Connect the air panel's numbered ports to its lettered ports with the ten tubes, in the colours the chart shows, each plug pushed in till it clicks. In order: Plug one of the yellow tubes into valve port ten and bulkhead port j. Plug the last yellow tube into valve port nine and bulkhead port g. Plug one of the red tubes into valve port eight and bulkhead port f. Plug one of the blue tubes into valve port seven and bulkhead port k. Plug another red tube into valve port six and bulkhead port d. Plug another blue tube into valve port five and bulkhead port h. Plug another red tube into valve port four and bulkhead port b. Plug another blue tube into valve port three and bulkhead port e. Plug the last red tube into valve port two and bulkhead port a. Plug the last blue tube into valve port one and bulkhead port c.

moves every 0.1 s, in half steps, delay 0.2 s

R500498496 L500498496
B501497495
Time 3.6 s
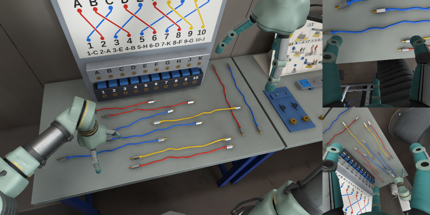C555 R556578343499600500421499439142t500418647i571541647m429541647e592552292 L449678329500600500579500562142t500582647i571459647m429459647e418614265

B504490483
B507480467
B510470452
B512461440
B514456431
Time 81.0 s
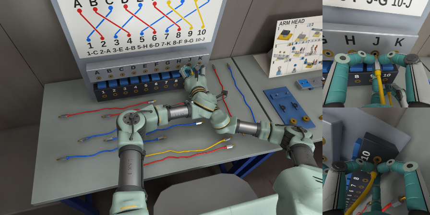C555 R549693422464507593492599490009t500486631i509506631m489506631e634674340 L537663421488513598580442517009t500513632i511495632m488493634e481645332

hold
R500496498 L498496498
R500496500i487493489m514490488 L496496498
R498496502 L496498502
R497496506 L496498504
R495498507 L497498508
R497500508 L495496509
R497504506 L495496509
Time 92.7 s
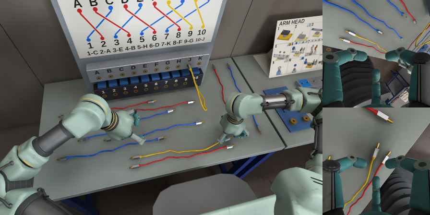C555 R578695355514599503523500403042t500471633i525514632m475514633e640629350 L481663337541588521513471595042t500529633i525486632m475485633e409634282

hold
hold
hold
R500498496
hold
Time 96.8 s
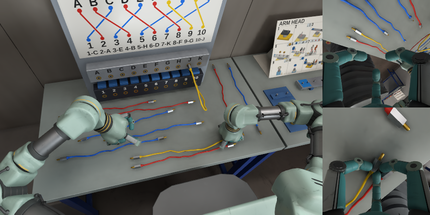C555 R580710356513599505541500409014t500483633i512509631m490507632e642642347 L479666336543589518508477597042t500529633i525486632m475485633e407635278

R494436497506500501500m506495496
R489410495510504503500t500505497i499498499m504496497
R486388497514506503500i500498500
R482366498520508504500 L504498498
R482354498525508506500 L512500499
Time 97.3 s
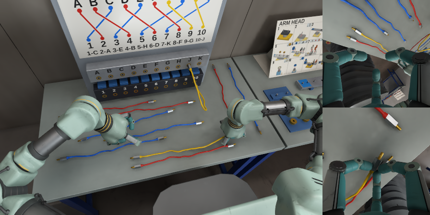C555 R579695356512599511539505408011t500482633i510508629m491507632e642631348 L479666336542589518508477597042t500529633i525486632m475485633e407635278

R482346498527510507500 L526504500
R482346498527510507500t500506497i499497500m505496496 L544508500
R482344498527510509500t500506496i499497499 L564514500
R482346498527510509500 L581518502
R482346496525510510500t500505497i500498500m503496497 L589522502
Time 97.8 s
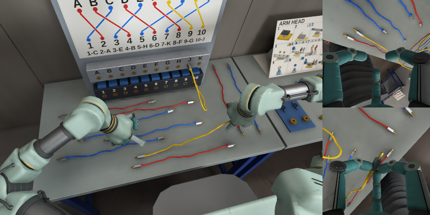C555 R574662356508595530532526409011t500483633i510508630m491507632e640605346 L485668336542589518508477597042t500529633i525486632m475485633e409636283

R484348498525510510500 L589520502
R484356496523508510500 L578518501
R485372495521508508500 L564514500
R487400495517506506500 L544508500
R492430497513504505500 L528504499
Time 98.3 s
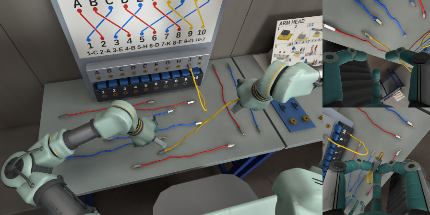C555 R571633356503589545524543413011t500483633i509508630m492507632e638586337 L502672337542589518508477597042t500529633i525486632m475485633e416638295

R496462498t500505498i498496499m502498499
hold
Ri497495498m502499500
R500498498
Ri496495496 L500498498
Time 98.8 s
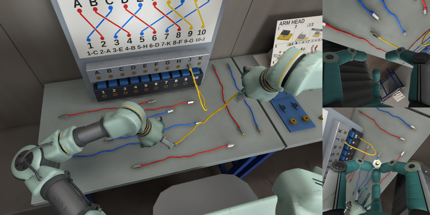C555 R569621356502586551520550416007t500484633i510509631m495502629e637577332 L507673338542589518508477597042t500529633i525486632m475485633e420639300

Rt500505497m501500499
hold
R502500498
L500498498
hold
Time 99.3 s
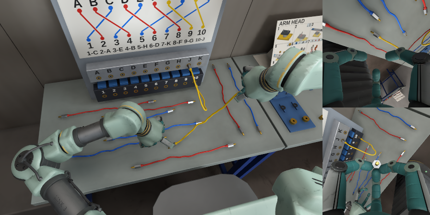C555 R569621356502586551520550416006t500484634i509509630m496502629e637577332 L507673338542589518508477597042t500529633i525486632m475485633e420639300

hold
R491492495
R479486492
R461478488e457482510 L500498498
R446472485
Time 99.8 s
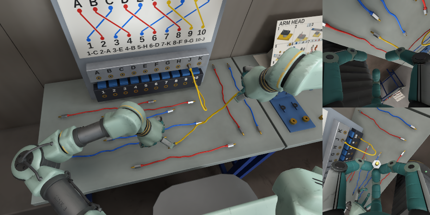C555 R568621356502586551520550416006t500484634i509509630m496502629e636577332 L507673338542589518508477597042t500529633i525486632m475485633e420639299

R434466484i498494498
R430462485
R432464482i500496500m500500501
R436466484i500496499
R448472485
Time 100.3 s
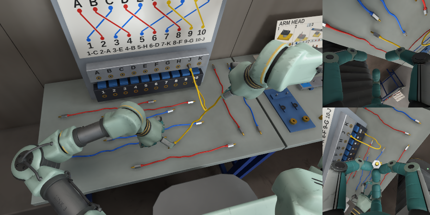C555 R554614353502586551520550416006t500484634i509509630m496502629e622569332 L506674338542589518508477597042t500529633i525486632m475485633e420639299

R463480489
R481488494
hold
hold
hold
